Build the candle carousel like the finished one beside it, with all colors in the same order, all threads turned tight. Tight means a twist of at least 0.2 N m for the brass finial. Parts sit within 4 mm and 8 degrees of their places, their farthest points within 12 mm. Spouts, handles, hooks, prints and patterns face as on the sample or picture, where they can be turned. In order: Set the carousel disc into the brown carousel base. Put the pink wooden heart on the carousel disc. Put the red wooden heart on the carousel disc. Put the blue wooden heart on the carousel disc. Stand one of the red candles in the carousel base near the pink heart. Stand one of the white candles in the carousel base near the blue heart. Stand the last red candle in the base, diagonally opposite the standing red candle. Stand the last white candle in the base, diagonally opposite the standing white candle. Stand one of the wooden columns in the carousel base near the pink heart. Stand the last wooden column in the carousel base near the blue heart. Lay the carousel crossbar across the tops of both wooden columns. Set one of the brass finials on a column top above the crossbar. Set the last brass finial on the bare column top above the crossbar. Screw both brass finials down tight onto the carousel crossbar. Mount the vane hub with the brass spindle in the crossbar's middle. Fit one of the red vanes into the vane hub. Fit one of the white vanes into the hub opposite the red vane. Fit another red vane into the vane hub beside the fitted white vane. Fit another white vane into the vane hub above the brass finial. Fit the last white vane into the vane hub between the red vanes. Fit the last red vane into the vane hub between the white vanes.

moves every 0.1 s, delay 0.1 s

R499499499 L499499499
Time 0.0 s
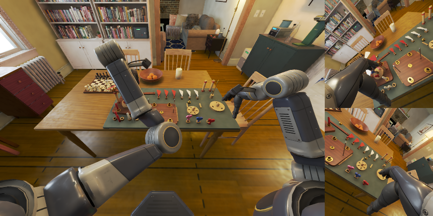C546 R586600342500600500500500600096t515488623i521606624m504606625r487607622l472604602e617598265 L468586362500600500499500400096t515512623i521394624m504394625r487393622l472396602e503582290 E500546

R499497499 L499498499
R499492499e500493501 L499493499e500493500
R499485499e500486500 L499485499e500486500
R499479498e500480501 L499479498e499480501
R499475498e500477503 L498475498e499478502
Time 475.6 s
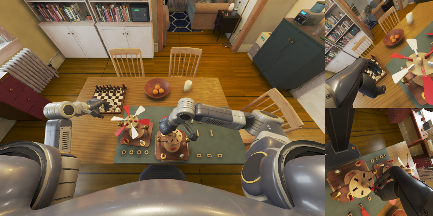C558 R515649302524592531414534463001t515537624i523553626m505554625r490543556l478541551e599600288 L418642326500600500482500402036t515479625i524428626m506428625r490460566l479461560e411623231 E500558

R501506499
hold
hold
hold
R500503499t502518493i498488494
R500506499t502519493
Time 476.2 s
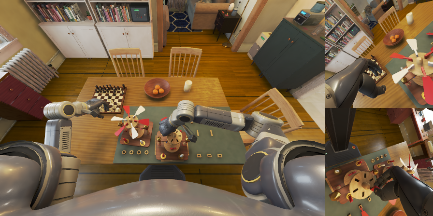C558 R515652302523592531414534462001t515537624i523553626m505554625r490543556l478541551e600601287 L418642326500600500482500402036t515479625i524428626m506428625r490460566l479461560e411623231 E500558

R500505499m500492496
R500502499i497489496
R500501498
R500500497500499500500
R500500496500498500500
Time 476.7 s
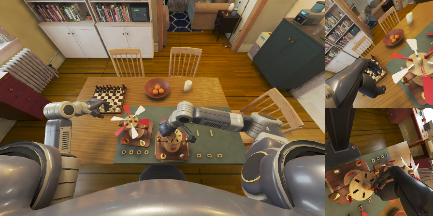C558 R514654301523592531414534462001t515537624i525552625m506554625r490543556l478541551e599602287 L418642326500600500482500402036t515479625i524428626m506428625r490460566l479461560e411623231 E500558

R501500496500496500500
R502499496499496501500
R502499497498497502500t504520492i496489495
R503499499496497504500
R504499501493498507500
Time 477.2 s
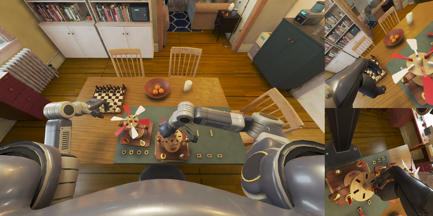C558 R515654300520593531416533457001t515537624i524552625m506554625r490543556l478541551e600602286 L418642326500600500482500402036t515479625i524428626m506428625r490460566l479461560e411623231 E500558

R504499502492498508500
R504500502491498508500
R504500503490499507500
R503500504490499506500
R503501504489499504500
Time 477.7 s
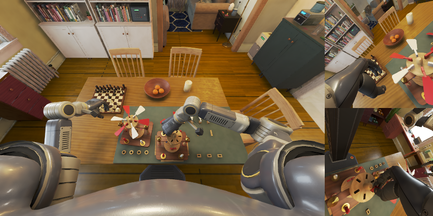C558 R516654301506598517414514450001t515538624i523552626m506554625r490543556l478541551e604602281 L418642326500600500482500402036t515479625i524428626m506428625r490460566l479461560e411623231 E500558

R502502504488500503500
R501503505486501502500
R501504506485501501500
R502504504490503501500
R502504502497504501500e501501497
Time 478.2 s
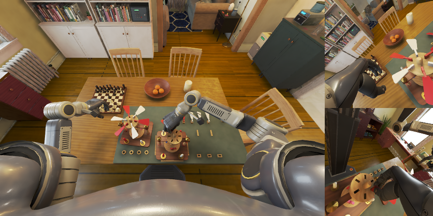C558 R516654304500600493414496450001t515538624i524553626m506554625r490543556l478541551e601604283 L418642326500600500482500402036t515479625i524428626m506428625r490460566l479461560e411623231 E500558

R502503500501503500500
hold
hold
Rt504518493i497487494
Rt504522491i496486493m499490495
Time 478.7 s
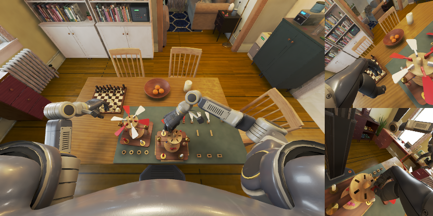C558 R516655304498600491412494453001t515538624i524552626m506554625r490543556l478541551e602604282 L418642326500600500482500402036t515479625i524428626m506428625r490460566l479461560e411623231 E500558

R501503500498501499500t506531485i495481490m499486492
R500503501496501499500t506532484m499485492
R500504500497501499500
R501504499t506532484
R501504498
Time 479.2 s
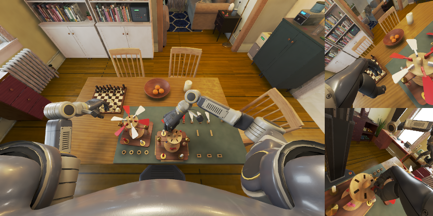C558 R516655305499599487411493455000t515538624i523552625m509553625r490543556l478541551e601605283 L418642326500600500482500402036t515479625i524428626m506428625r490460566l479461560e411623231 E500558

R501504498
hold
R502504498
hold
hold
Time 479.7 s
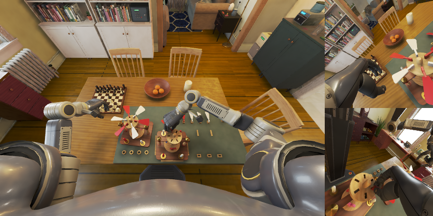C558 R516656305499599487411493455000t515538624i524552625m509554625r490543556l478541551e601605282 L418642326500600500482500402036t515479625i524428626m506428625r490460566l479461560e411623231 E500558

R501504498
R500506498501501498500
R500507498t506532484m496485491
R501506498
R502506498
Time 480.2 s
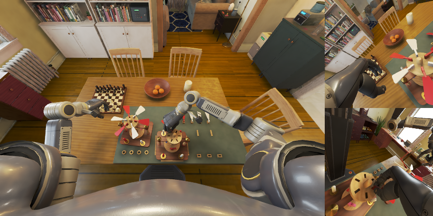C558 R516657305500599487410494456000t515538624i523552625m506554625r490543556l478541551e601605282 L418642326500600500482500402036t515479625i524428626m506428625r490460566l479461560e411623231 E500558

R501506498
Rt507532484m501486493
hold
hold
R502501497503498501500
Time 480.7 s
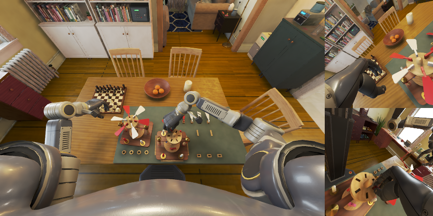C558 R516658305500599487411494456000t515538624i523552625m501553625r490543556l478541551e600606282 L418642326500600500482500402036t515479625i524428626m506428625r490460566l479461560e411623231 E500558

R502497496505496502500
hold
hold
R501499498501500500500t505533483m504488493
hold
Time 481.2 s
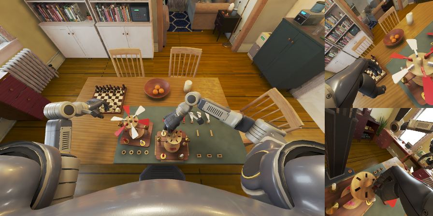C558 R516657304498600492412494452000t516537624i523552625m502552625r490543556l478541551e601605281 L418642326500600500482500402036t515479625i524428626m506428625r490460566l479461560e411623231 E500558

hold
R500500499
Rt502521492i497488495m497492496
Rt500504499i499498499m499499499
Rt500499500i500501500m501501500
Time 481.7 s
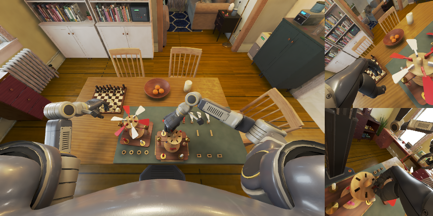C558 R516657304498600492412495452001t516537624i524553625m508553625r490543556l478541551e602606280 L418642326500600500482500402036t515479625i524428626m506428625r490460566l479461560e411623230 E500558

Rt500498500i500502500m501502500
Rt500497500i500503500m501503500
Rt500495499i500508500m501508499r500499501l500499501
Rt500495500i500507500m499507500r500497503l501498503
Rt499499500r500498506l501498505
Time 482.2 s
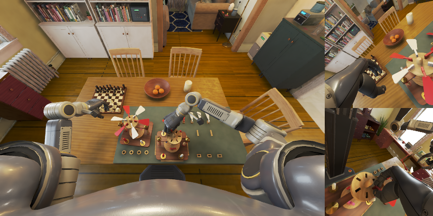C558 R516657304498600492412495452013t516532624i524559625m510560624r490542556l478541552e602606280 L418642326500600500482500402036t515479625i524428626m506428625r490460566l479461560e411623230 E500558

Ri500501500m498501501
R500499499m498500500r500500503
Rr500500502l500500502
R501497499m499500500r500500502
R501495499r500500502l500500502
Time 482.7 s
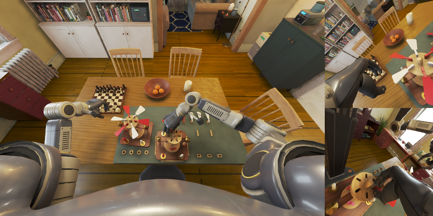C558 R516657304498600492412495452015t515532624i524562625m507562625r491540563l479539557e602606280 L418642326500600500482500402036t515479625i524428626m506428625r490460566l479461560e411623231 E500558

R501491499r500500502l500500502
R500488499r500500502
R500486499e503493505
R500487499
hold
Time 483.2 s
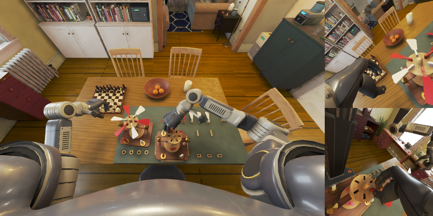C558 R516651304498600493412495452015t515532624i524562625m506562625r491540565l478539559e603603282 L418642326500600500482500402036t515479625i524428626m506428625r490460566l479461560e411623231 E500558

R501498498
hold
hold
hold
R501496500500504500500t500497500i500503500m500502500
R503493502500509500500t500493500i500508500m500507500
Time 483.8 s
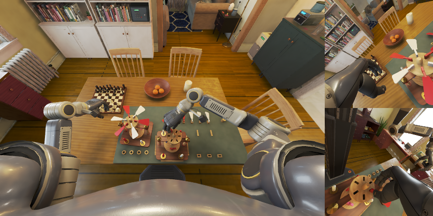C558 R516650304498600492412495452015t515532624i524562625m506562625r491540566l478539559e603603282 L418642326500600500482500402036t515479625i524428626m506428625r490460566l479461560e411623231 E500558

R509494504500514500500t500493500i500507500
R514497506500517499500
R516500507500519499500
R517503509500519499500e512502477
R517505509500519499500e511501477
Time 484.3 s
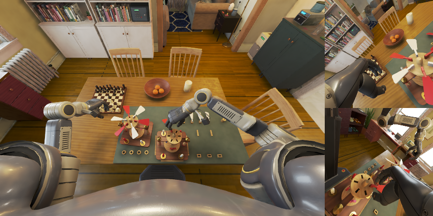C558 R521648307497600493403496477030t515525624i524569625m506569625r491540566l478539559e608604273 L418642326500600500482500402036t515479625i524428626m506428625r490460566l479461560e411623231 E500558

R517507509500519499500e509503477
R516507509500519499500e507505476
R516507509500519499500e505505477
R516507508500519499500e504504477
R516507508500519499500e503504478
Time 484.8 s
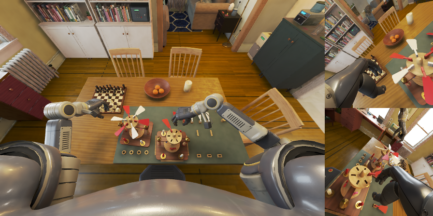C558 R530652312496600494401497513030t515524624i524569625m506569625r491540566l478539559e612606261 L418642326500600500482500402036t515479625i524428626m506428625r490460566l479461560e411623231 E500558

R516507509501519499500e502504479
R516507509500519499500e501505480
R516507508500519499500e499506481
R517507508500519499500e498506482
R516507509500519499500e496507483
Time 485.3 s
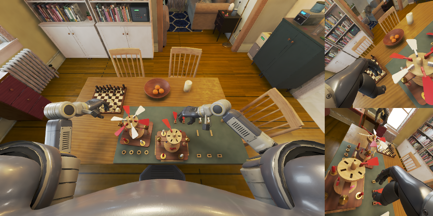C558 R539656318496600495412499548030t515524624i524569625m506569625r491540566l478539559e613608249 L418642326500600500482500402036t515479625i524428626m506428625r490460566l479461560e411623231 E500558

R516507509500519499500e494507484
R516507508501519499500e493508484
R516507508501519499500
R516507509500519499500
R516507509500519499500
